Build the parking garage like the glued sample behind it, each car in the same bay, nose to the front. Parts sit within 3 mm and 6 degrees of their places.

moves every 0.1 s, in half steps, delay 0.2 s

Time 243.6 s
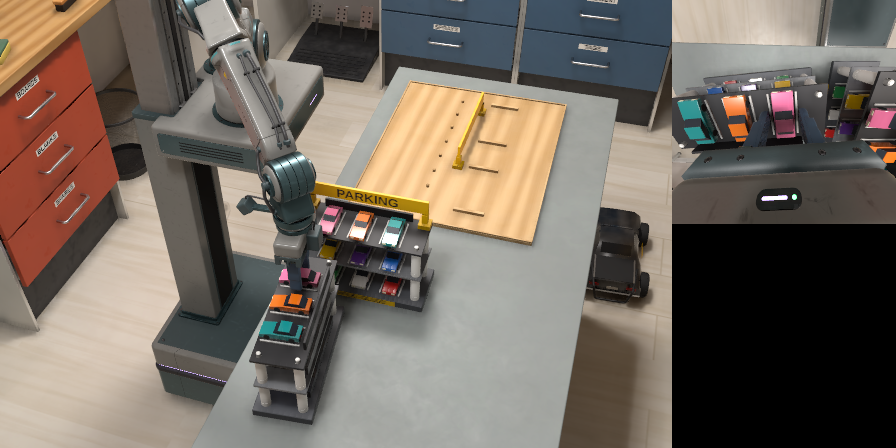C543 R471768500501600499522500598042e436665568

R528432546500486500500
R545434572501480501500
R559444591501474501490
R568460605501470501500
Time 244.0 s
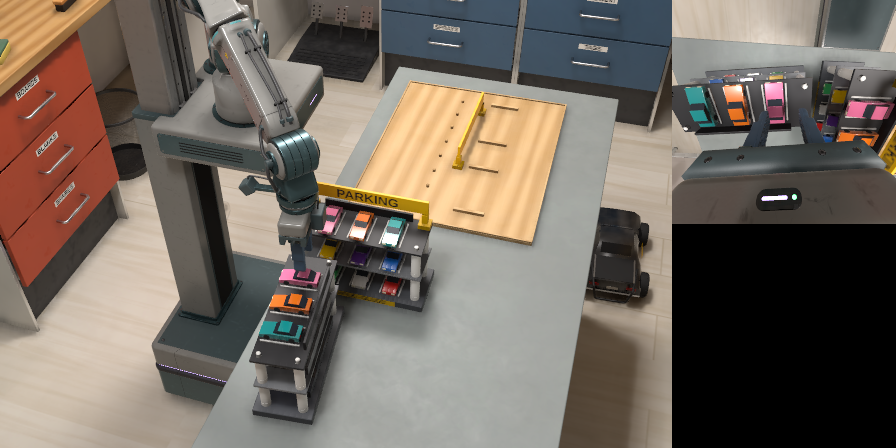C543 R474758505501600499517501599042e436659574

R571472611501468501482
R571484614500466503500
R574490614500466503500e518474548
R572496615501468501500
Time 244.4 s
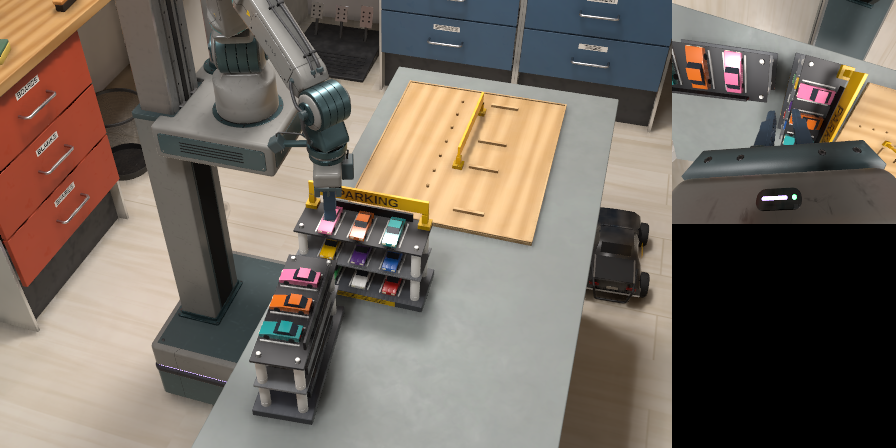C543 R488749526500600500497500600022e440649588

R571500614501468501500
R574508614501466501500
R575512615500466503500
R572516612500468503500
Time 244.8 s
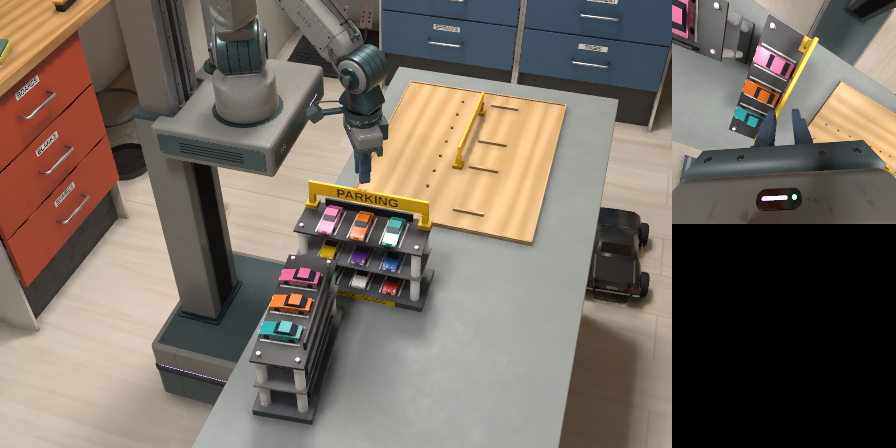C543 R503747549499600499473500596022e445644597

R571520611500468500500
R572524612500468500500
R572528612499468501500e551514496
R574530611499468501500
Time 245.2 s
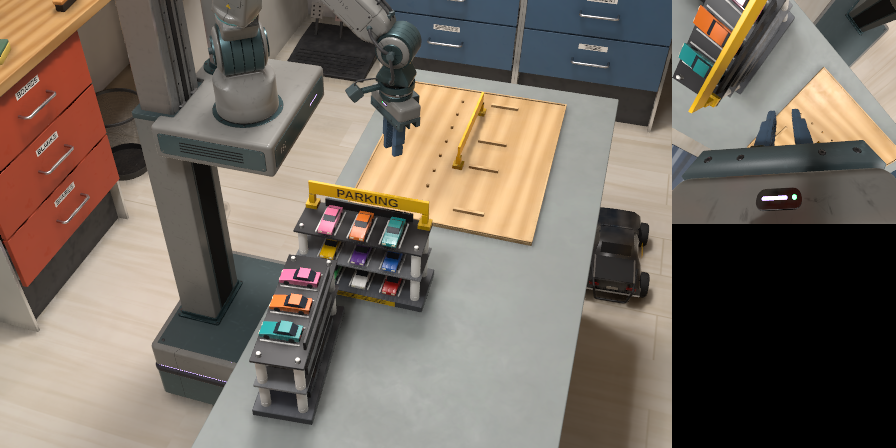C543 R520751576497600498448500586022e455643602

R572534609500468500500
R572534609500468500500
R571536611499468501500
R571538608499468501500
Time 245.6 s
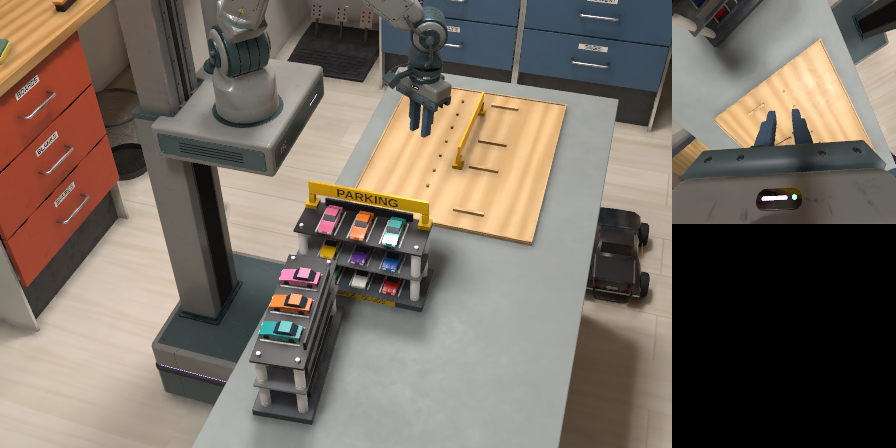C543 R535758599497600497430500572022e468648601

R571540608500468500500
R569544607500468500500
R568550605499468499500
R562560594499472499500e588560527
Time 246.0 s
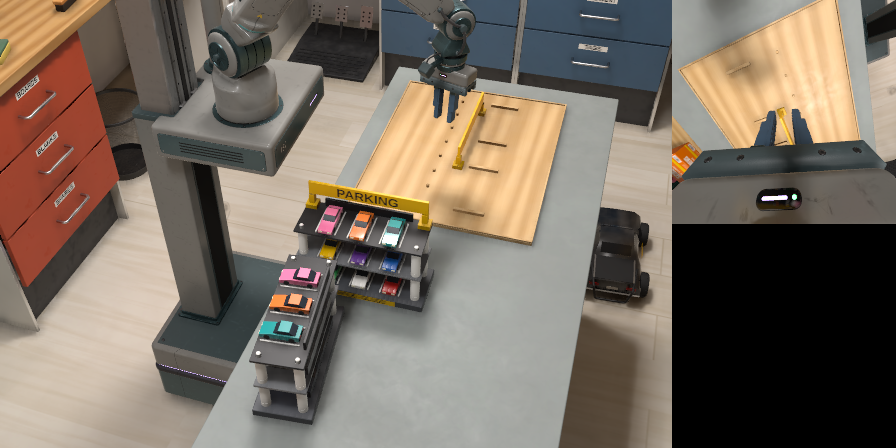C543 R548765618496600495417500556022e482654603

R551566580499476499500e580562524
R532562548500486500500
R514550522500494500500
R504530504
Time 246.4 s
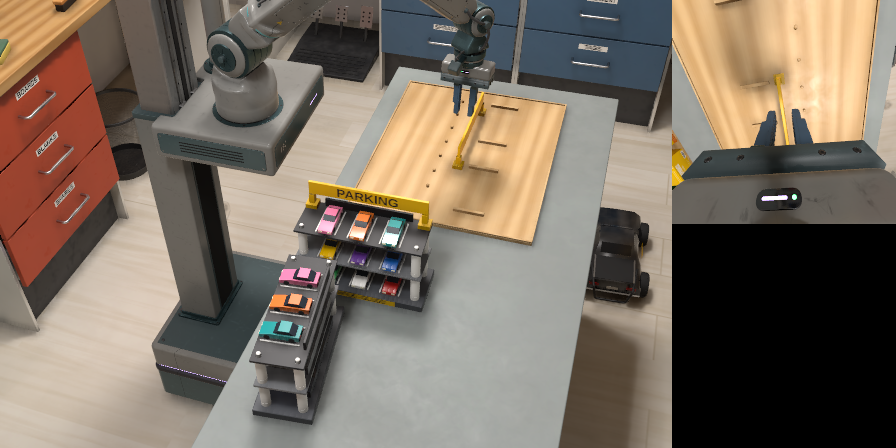C543 R561777638497600494407500538022e500666609

R500514500
hold
hold
hold
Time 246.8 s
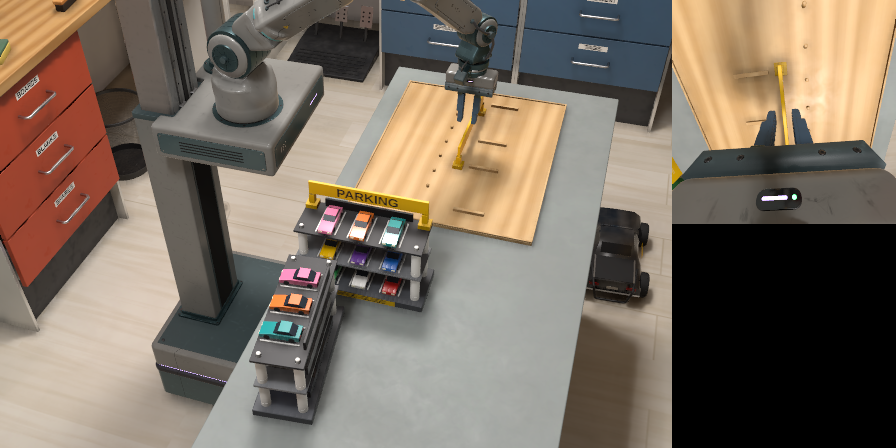C543 R563784641497600493407500535022e505671610

hold
hold
R501516499499498499500
R500534497
R499548499499500499500
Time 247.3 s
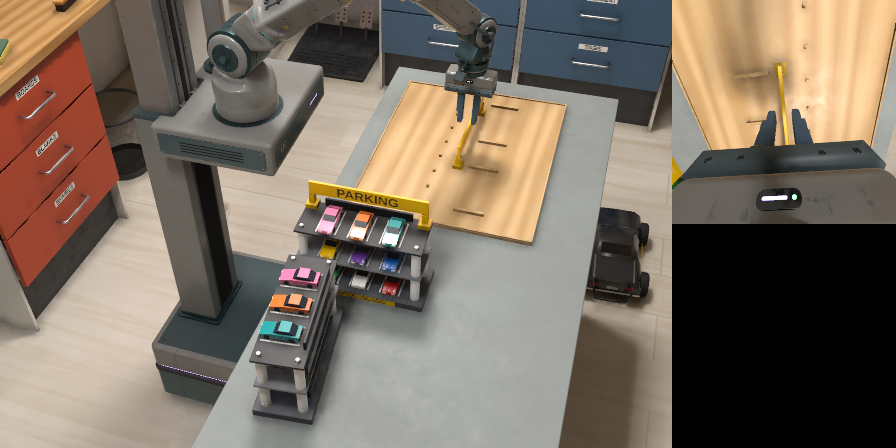C543 R563784641497600493407500536022e505671610

R500548500
R500538500499500499500
R500524500
R499512499
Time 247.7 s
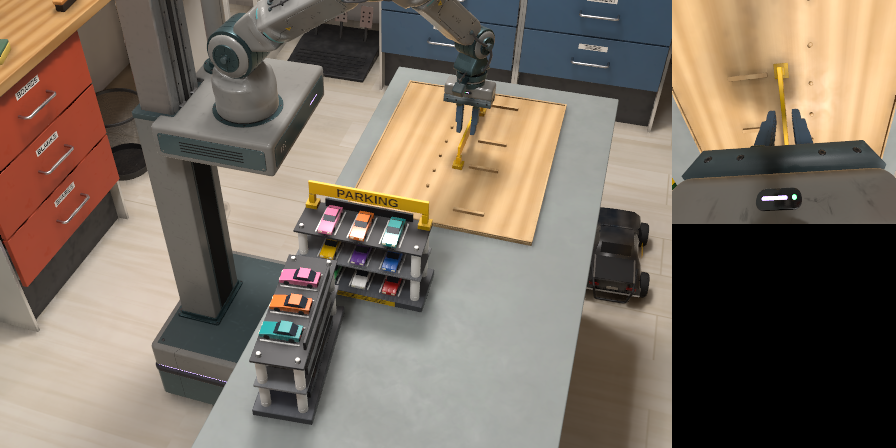C543 R563793641498600492406501535022e509675611

R500506500
hold
hold
R500500500500500500478
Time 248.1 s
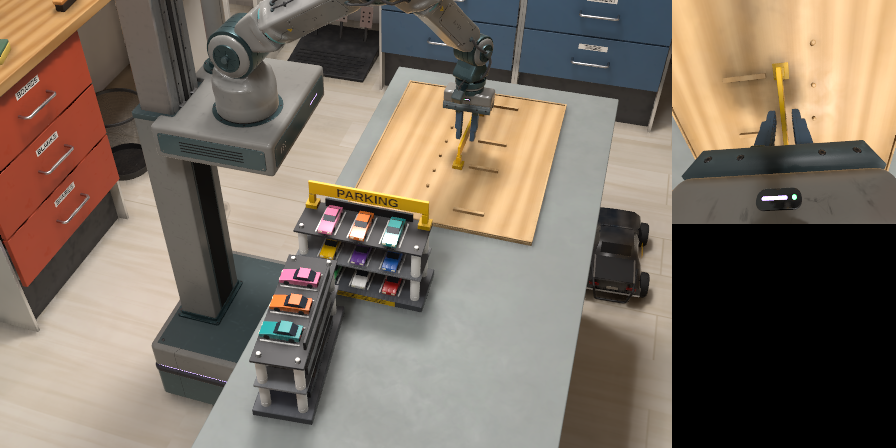C543 R563796641499600492406502535022e510677612

hold
hold
hold
hold
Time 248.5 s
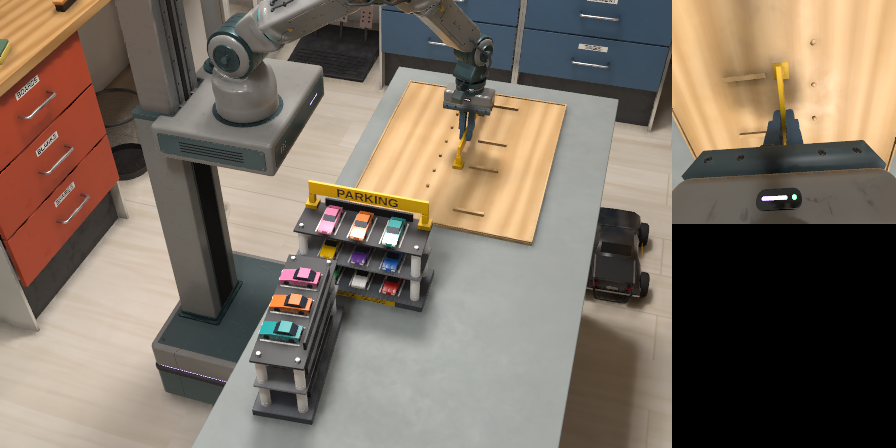C543 R563796641499600492406502535005e510677612

hold
R499482499
R496460493
R485432472
R474416447
R462410424501498501500
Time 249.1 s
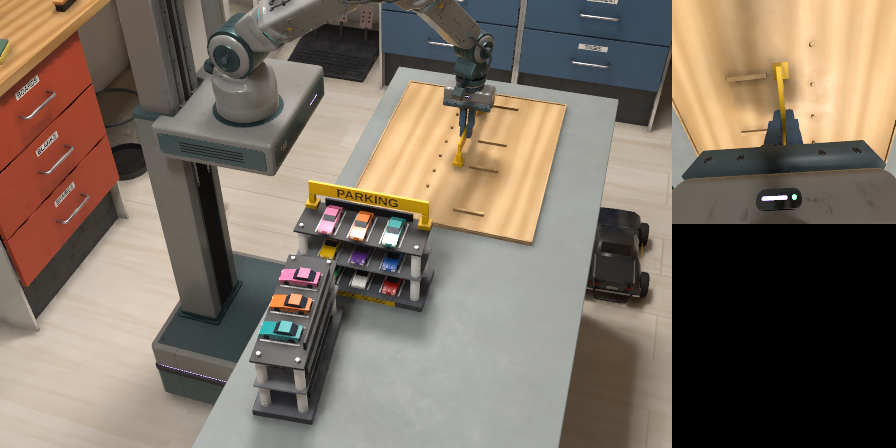C543 R563793640499600492406502535005e508674612

R455414412e414442453
R451420405500498503500e412448456
R451424402499498501500e409452465
R450428399500498500500
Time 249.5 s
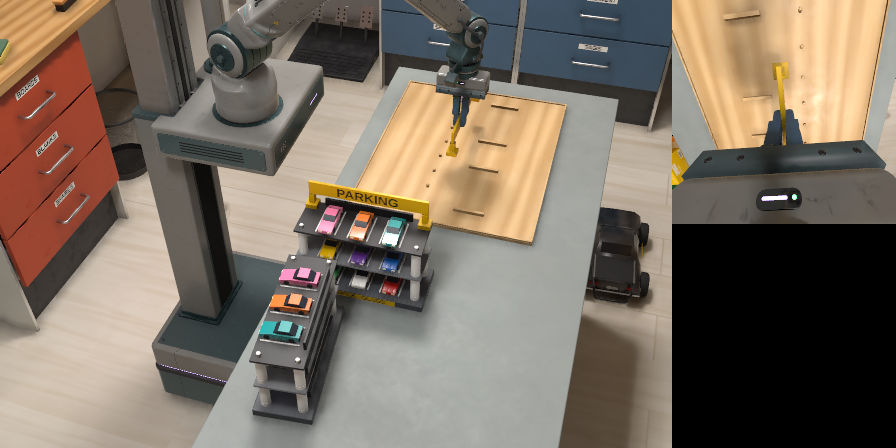C543 R556775626499600492406502534005e493662604

R449432397500498500500
R448434396
R446436398500498503500
R448438396501498501500
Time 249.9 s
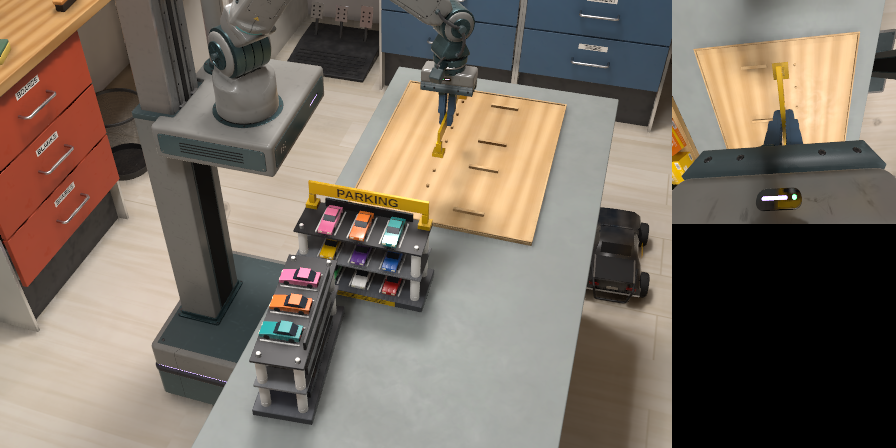C543 R545760605499600492405502532005e474652599

R448440393500496500500
R445446390e436484491
R445448390499498501500
R443454389501498501500
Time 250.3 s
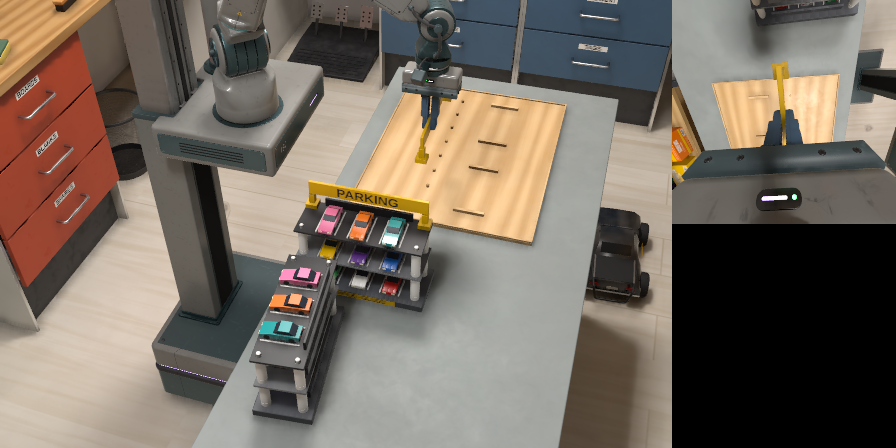C543 R534747584499600492405501530005e458646598

R443460386
R442466385500498500500
R442470385499498501500
R442476382499496501500e467518462
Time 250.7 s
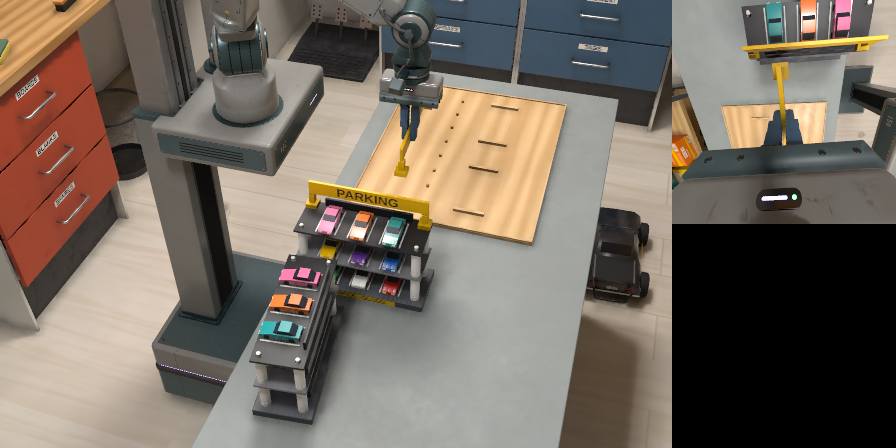C543 R521736558499600492404501529005e446645594

R442482382e468524455
R440490381500498500500e471530452
R440494383500498500500
R440500383
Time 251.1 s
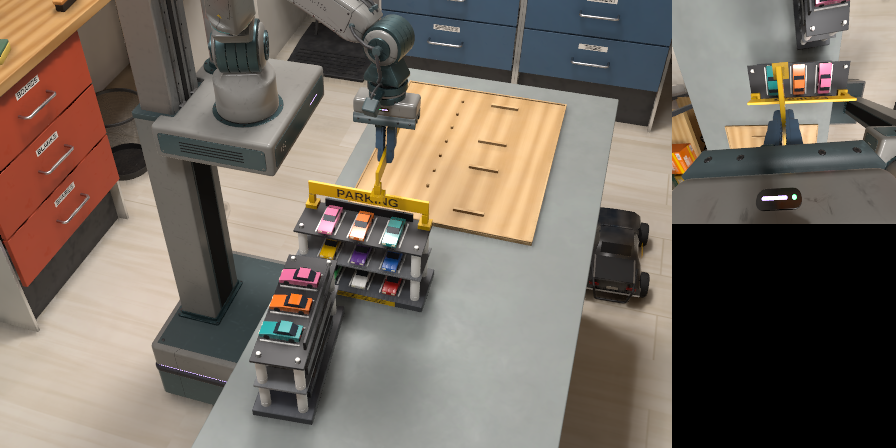C543 R510732536499600492404501527005e441648588

R440504381499496501500
R440512381
R442514382499498499500
R442518382499498499500
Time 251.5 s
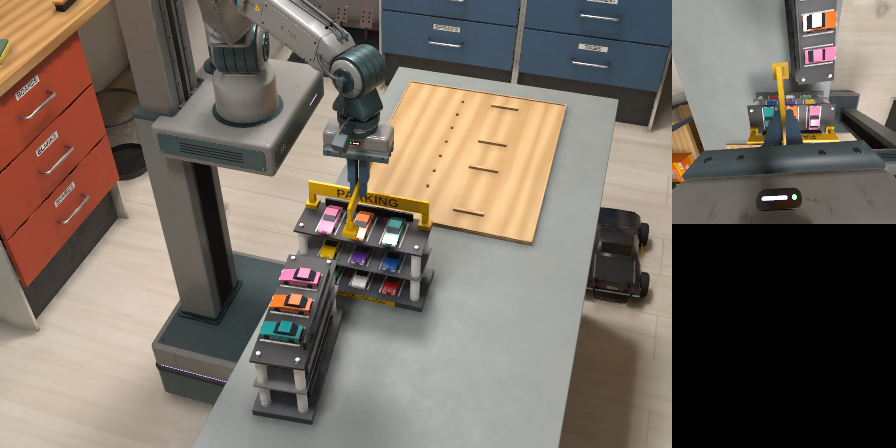C543 R497732512499600492403501525005e437656577

R442522385e498574436
R446534392499496501500
R452542403
R462552421
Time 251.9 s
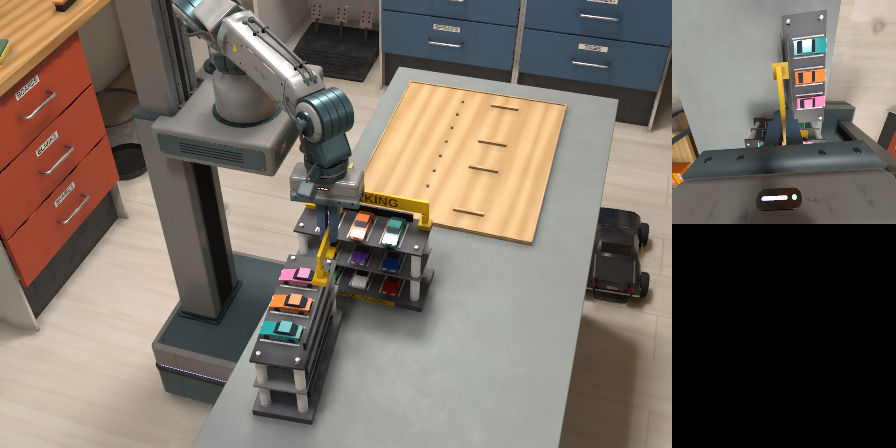C543 R484735488499600492403501523005e435670565

R474560441
R487558468
R496546490
R501528501
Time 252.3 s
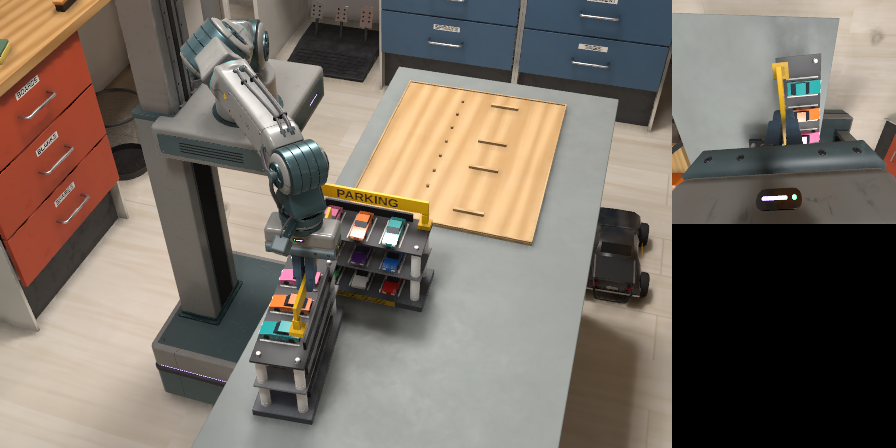C543 R476746471499600492402501522005e438685555

R503514503
hold
R501500501
hold
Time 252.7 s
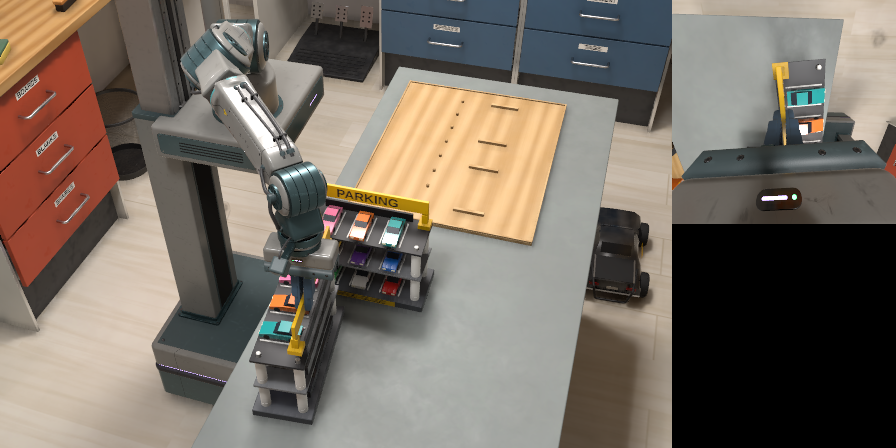C543 R475753469499600491402501522005e437688553

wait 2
R499504501501498499500
R499512501
R499518501501498499500
R499520501501500499500
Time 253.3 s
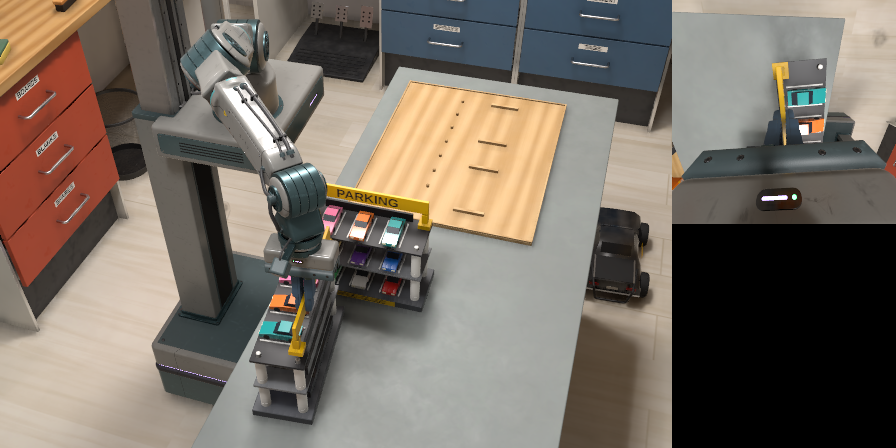C543 R475753469499600491402501521005e437688553

R500518500
R499514499
R500512500
R499512501
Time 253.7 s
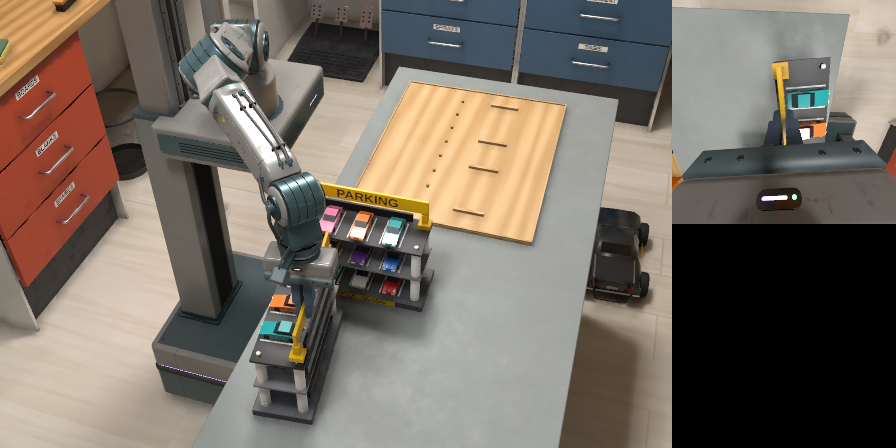C543 R475758469500600492402502521005e436689553

R499510501
R500508500
hold
hold
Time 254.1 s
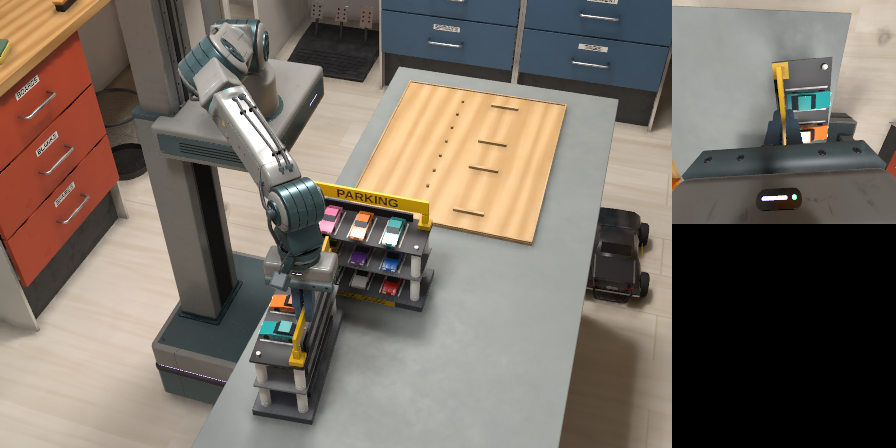C543 R475760469500600492402502521005e436690552

hold
R500502500500500500514
R500502500500500500513
hold
hold
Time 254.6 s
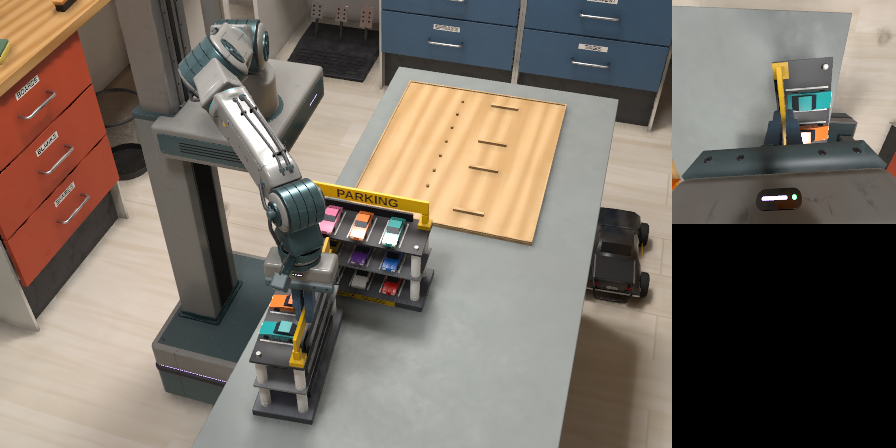C543 R475760469500600492402502521016e436690552

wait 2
R500480503
R500458503
R500438503
R499432507500500500537
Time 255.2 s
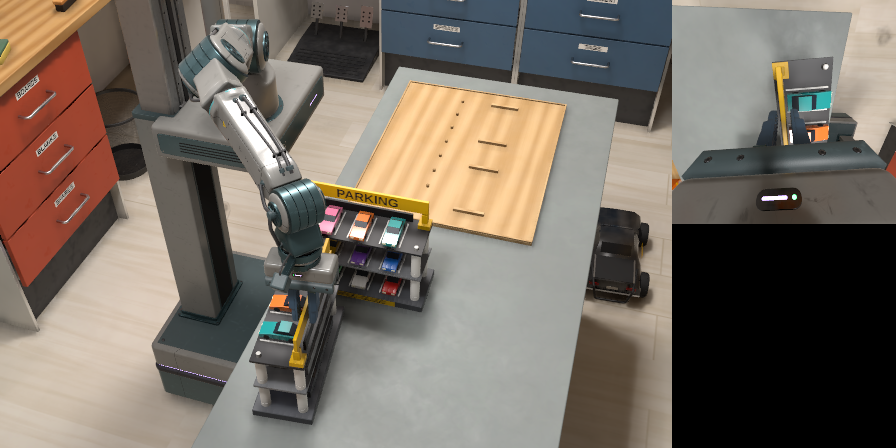C543 R475759469500600492402501521018e436690552

R495434523
R488438544500500500540e464442532
R480452572500500500540
R476468594501500499540
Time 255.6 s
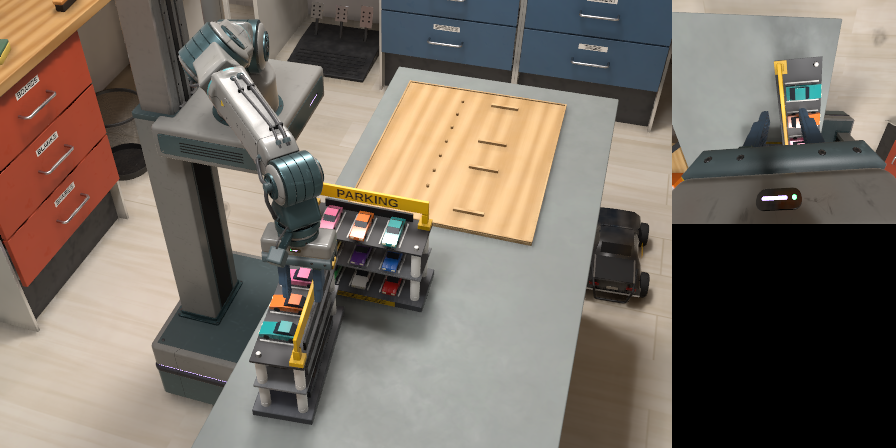C543 R475746471500600492402502521054e436684555

R475482604501500499516
R476490597
R481494577
R487496554
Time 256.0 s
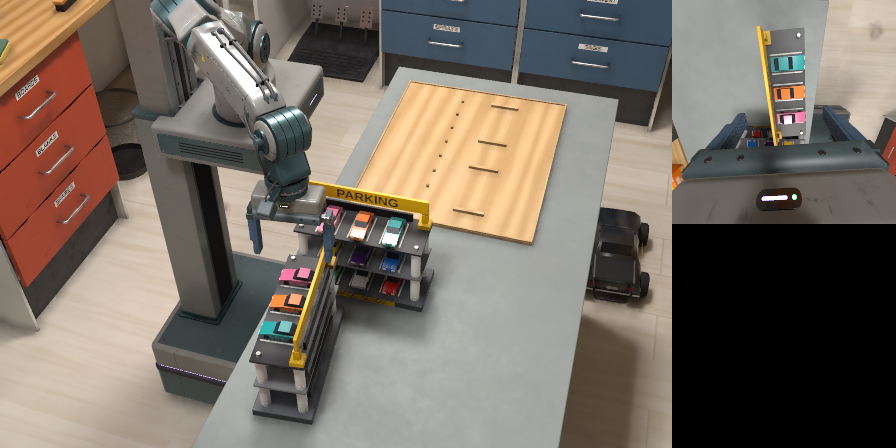C543 R470739489500600491402502521110e425666568

R493498530
hold
hold
hold
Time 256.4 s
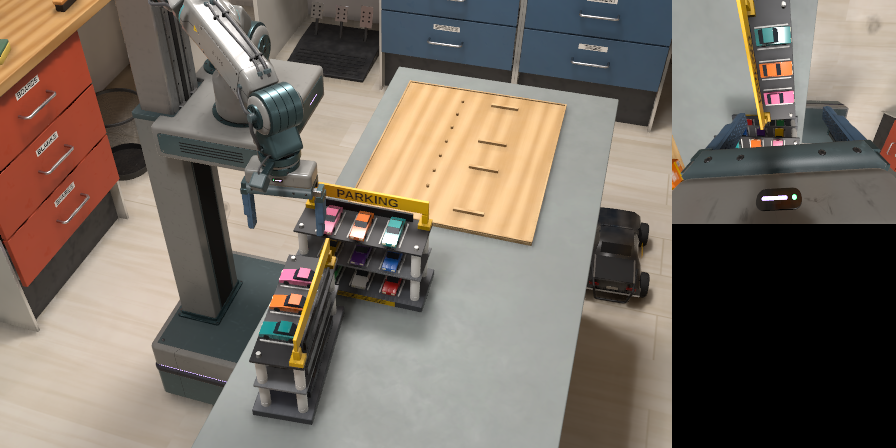C543 R467738501500600491402502521110e420658577

hold
hold
hold
hold
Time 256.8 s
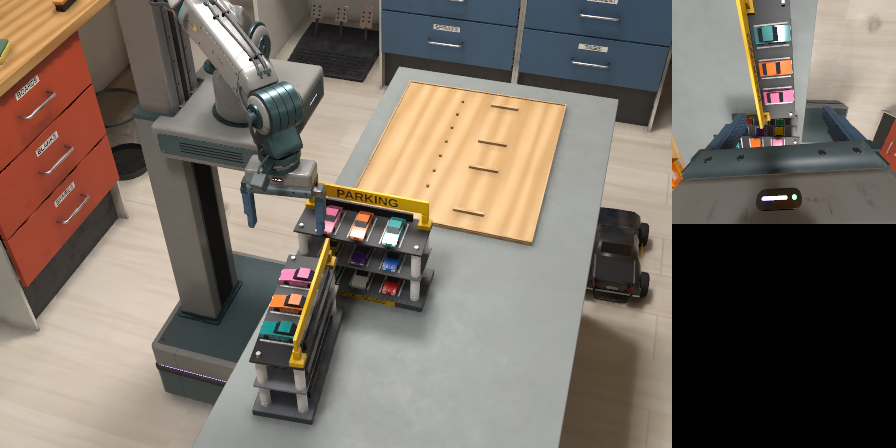C543 R467738501500600492402502521110e420658577

hold
hold
hold
hold
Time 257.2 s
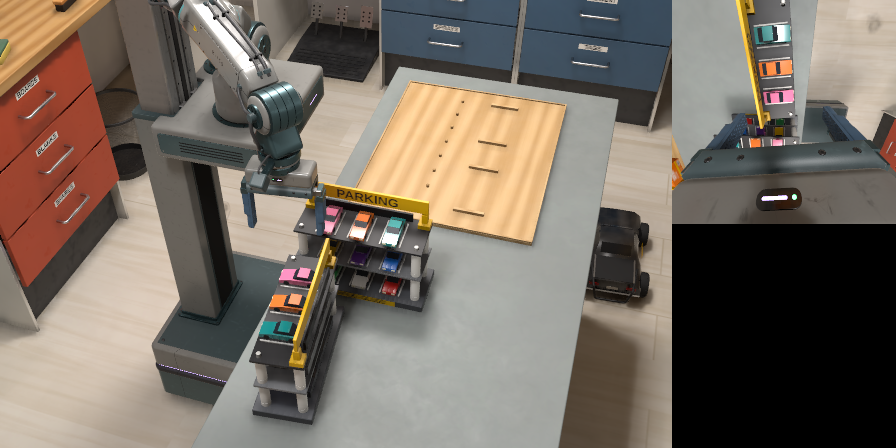C543 R467738501500600492402502521110e420658577

hold
hold
hold
hold
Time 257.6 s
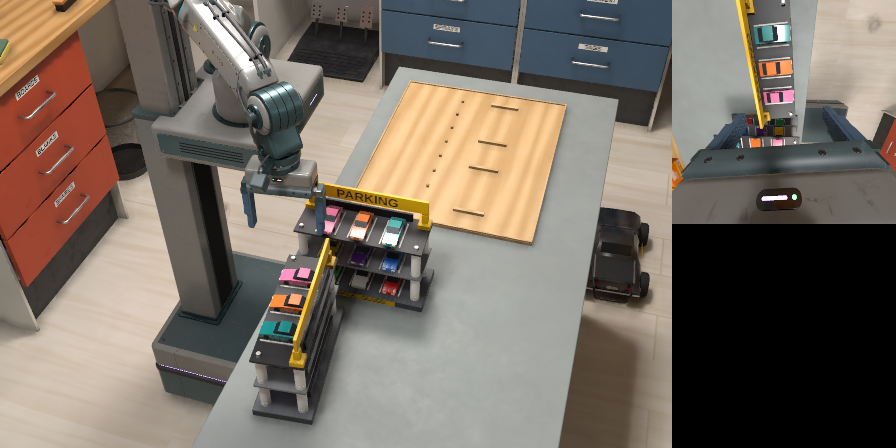C543 R467738501500600492402502521110e420658577

done
